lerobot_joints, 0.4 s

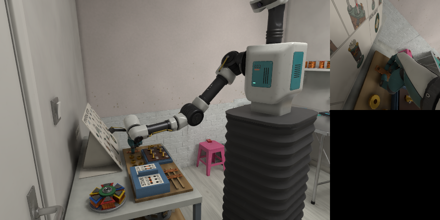R joints 32 18 52 -19 -99 106, 444 -498 10, -4 3 -100, -50 -87 0, 5, tips 18 32 106, 18 61 108, 6 43 70, -10 40 63, -21 39 56. Torso joints 442. Base. Camera 936 461 493, -58 -78 -23, -80 60 -3
{"j1.pos": 32.5, "j2.pos": 18.2, "j3.pos": 51.7, "j4.pos": -19.1, "j5.pos": -99.4, "j6.pos": 106.1, "grip.pos": 5, "thumb_x.pos": 17.6, "thumb_y.pos": 32.0, "thumb_z.pos": 106.3, "index_x.pos": 18.3, "index_y.pos": 60.8, "index_z.pos": 107.8, "middle_x.pos": 6.2, "middle_y.pos": 43.4, "middle_z.pos": 70.5, "ring_x.pos": -10.0, "ring_y.pos": 40.2, "ring_z.pos": 62.8, "little_x.pos": -21.3, "little_y.pos": 39.3, "little_z.pos": 56.4, "t1.pos": 441.7, "forward.pos": 0.0, "left.pos": 0.0, "turn_left.pos": 0.0}

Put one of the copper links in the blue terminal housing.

{"j1.pos": 30.5, "j2.pos": 19.4, "j3.pos": 60.8, "j4.pos": -18.8, "j5.pos": -104.6, "j6.pos": 101.0, "grip.pos": 0, "thumb_x.pos": 18.6, "thumb_y.pos": 38.0, "thumb_z.pos": 103.3, "index_x.pos": 19.4, "index_y.pos": 53.7, "index_z.pos": 104.8, "middle_x.pos": 6.3, "middle_y.pos": 43.5, "middle_z.pos": 66.4, "ring_x.pos": -9.9, "ring_y.pos": 40.1, "ring_z.pos": 58.7, "little_x.pos": -20.3, "little_y.pos": 40.3, "little_z.pos": 54.4, "t1.pos": 441.8, "forward.pos": 0.0, "left.pos": -0.1, "turn_left.pos": 0.0}
